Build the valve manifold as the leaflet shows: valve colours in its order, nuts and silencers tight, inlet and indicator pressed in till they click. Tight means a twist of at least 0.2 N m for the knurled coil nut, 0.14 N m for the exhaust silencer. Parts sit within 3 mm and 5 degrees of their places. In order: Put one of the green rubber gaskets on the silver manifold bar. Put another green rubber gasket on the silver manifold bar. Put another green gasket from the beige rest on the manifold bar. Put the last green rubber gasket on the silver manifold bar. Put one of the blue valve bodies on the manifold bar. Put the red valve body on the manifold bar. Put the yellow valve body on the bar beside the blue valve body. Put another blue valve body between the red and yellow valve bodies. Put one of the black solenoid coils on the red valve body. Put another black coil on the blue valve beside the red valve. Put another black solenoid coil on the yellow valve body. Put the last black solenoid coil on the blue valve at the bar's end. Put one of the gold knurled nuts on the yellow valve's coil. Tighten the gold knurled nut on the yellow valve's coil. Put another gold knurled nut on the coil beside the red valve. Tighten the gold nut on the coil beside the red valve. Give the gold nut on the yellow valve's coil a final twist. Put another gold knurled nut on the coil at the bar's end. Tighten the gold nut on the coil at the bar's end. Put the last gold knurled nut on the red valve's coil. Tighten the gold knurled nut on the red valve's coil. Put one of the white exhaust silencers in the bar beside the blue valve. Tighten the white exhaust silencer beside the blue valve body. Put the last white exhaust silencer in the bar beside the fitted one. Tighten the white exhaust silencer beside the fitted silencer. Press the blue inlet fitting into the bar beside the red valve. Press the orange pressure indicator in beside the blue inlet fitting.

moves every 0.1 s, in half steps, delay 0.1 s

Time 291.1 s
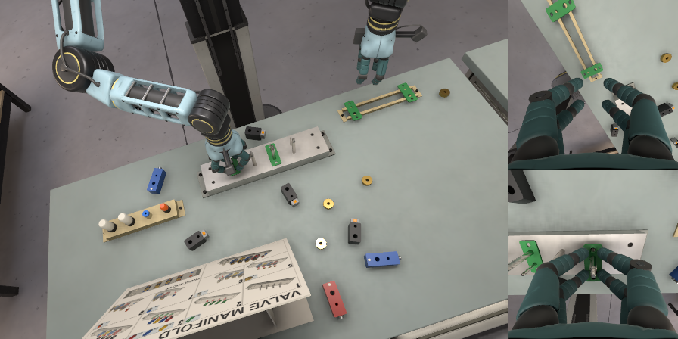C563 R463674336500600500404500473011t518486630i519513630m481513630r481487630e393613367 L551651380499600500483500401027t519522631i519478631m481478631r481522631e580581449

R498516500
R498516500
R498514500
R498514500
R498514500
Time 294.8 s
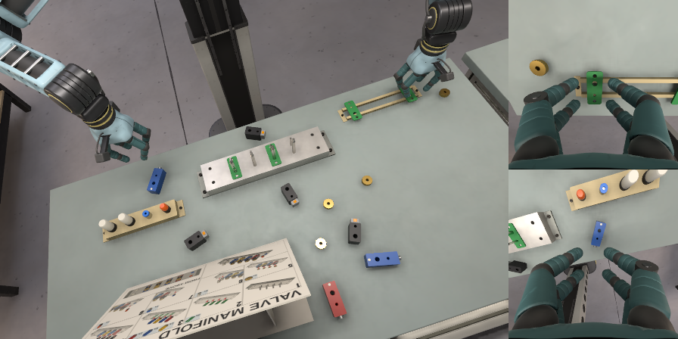C563 R408650337500600500400500494028t518478631i519522631m481521631r481478631e346593383 L590681391500600500404500473039t519528631i519472631m481472631r481528631e579586456

L496512500
L496512500
L496514502
L498514502
L498514502
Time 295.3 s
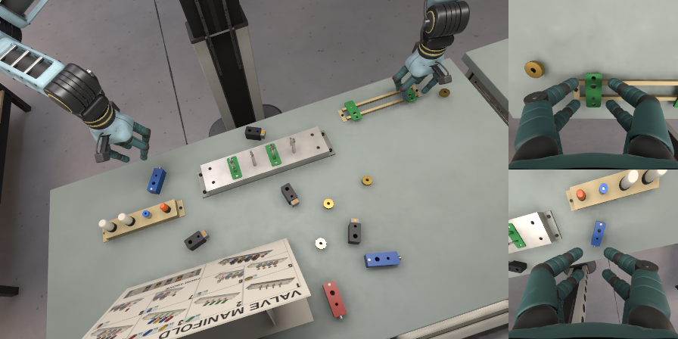C563 R408650337500600500400500494028t518478631i519522631m481521631r481478631e346593383 L589684391500600500404500473039t519528631i519472631m481472631r481528631e579587454

L498512502
L498512502
L498512502
L500512502
L500508502
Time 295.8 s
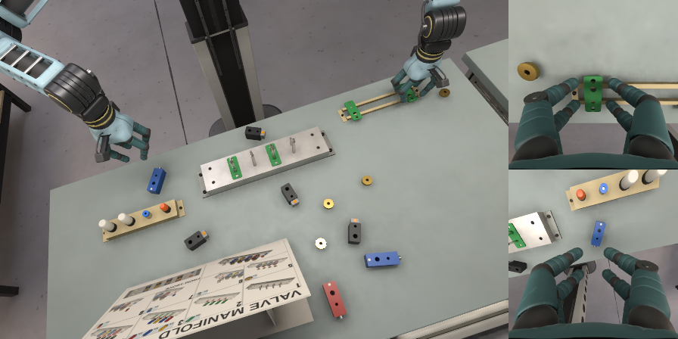C563 R408650337500600500400500494028t518478631i519522631m481521631r481478631e346593383 L589687391500600500404500473039t519528631i519472631m481472631r481528631e579588453

L498498502
hold
L500498502
hold
hold
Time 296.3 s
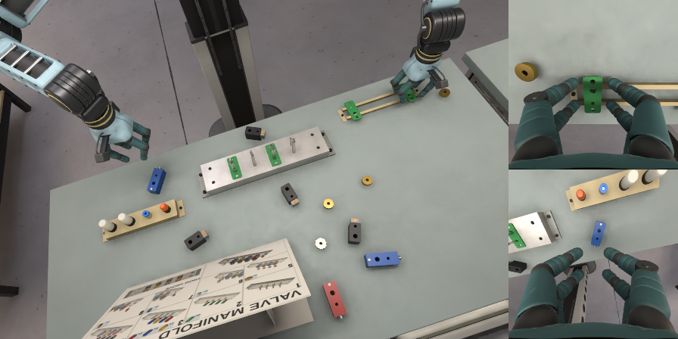C563 R408650337500600500400500494028t518478631i519522631m481521631r481478631e347593383 L589687391500600500404500473039t519528631i519472631m481472631r481528631e579588453

hold
Lt500497500i500502500m500503500r500497500
Lt500488500i500512500m500512500r500488500
Lt500488500m500512500r500488500
Li500512500m500511500r500488500
Lt500496498i500505498m500506498r500494498
